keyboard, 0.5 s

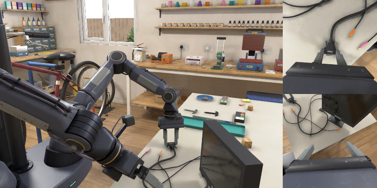R 2 394 521, 57 77 28, 64 -21 -74, 110. L 137 536 976, 2 99 -14, -99 0 -17, 39. Camera 1358, 0 29 96, 100 0 0

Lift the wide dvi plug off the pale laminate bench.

L> a7 r36 s2 x37
